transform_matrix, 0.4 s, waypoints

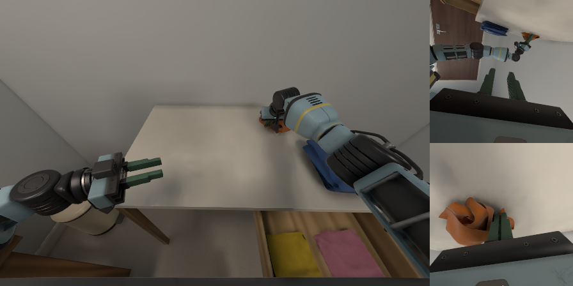R 779 -264 838, 43 -1 -90, 0 100 -1, 2. L 401 142 998, 34 -94 -7, 94 34 -2, 28. Base. Head 0 46. Camera 202 0 1291, 70 0 -72, 0 -100 0
right matrix: -0.901 0.005 0.433 0.779 0.000 1.000 -0.011 -0.264 -0.433 -0.010 -0.901 0.838; gripper: 0.002
left matrix: -0.041 0.941 0.335 0.401 0.063 0.337 -0.939 0.142 -0.997 -0.018 -0.073 0.998; gripper: 0.028
base: 0.000 0.000 0.000
head: 0.000 0.801

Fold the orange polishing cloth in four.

right matrix: -0.904 -0.001 0.428 0.777 -0.002 1.000 -0.001 -0.261 -0.428 -0.002 -0.904 0.889; gripper: 0.005
left matrix: -0.040 0.942 0.333 0.402 0.071 0.336 -0.939 0.142 -0.997 -0.014 -0.081 0.998
head: -0.013 0.809
